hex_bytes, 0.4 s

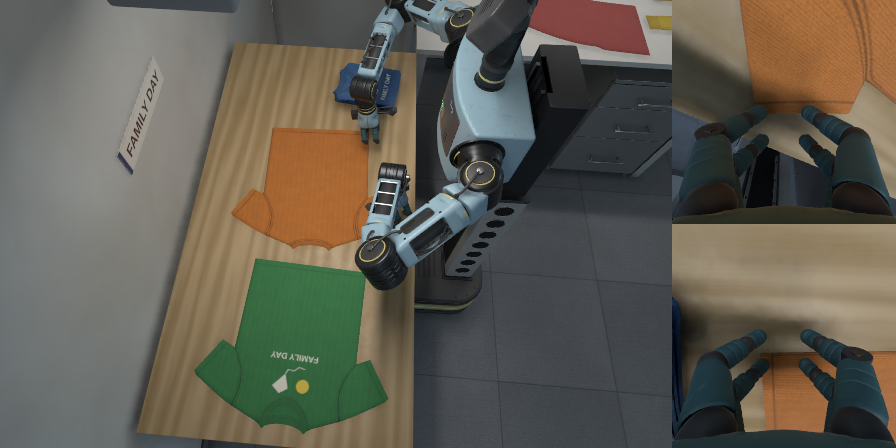R 119 1232 941, 18 98 0, -6 1 -100, 34, tips 19 -26 131, 19 25 131, -19 25 131, -19 -25 131. L 181 1232 659, 15 99 9, -48 0 88, 35, tips 19 26 131, 19 -25 131, -19 -25 131, -19 25 131. Base. Camera 2039, 0 90 44, 100 0 0

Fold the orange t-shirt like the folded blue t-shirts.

7F87FB835800800800B1C800800800800800800800800800800800800809802835800800800B08800800800800800800800800800800800800800800800
